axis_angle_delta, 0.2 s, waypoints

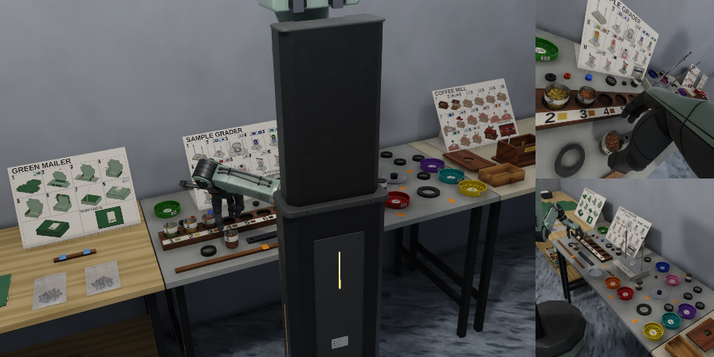R 350 193 108, 0 1 -100, 78 -63 0, 74, tips 19 9 149, 31 102 150, 8 102 150, -14 48 79. Base. Camera -1153 386 957, 88 -20 -42, -25 -97 -6

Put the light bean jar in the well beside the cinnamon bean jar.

position: -0.1 -0.3 -0.1; rotation: -0.51 0.44 -0.74 0.6; gripper: 7.4; thumb: 0.0 0.0 0.0; index: 0.0 0.0 0.0; middle: 0.0 0.0 0.0; ring: 0.0 0.0 0.0
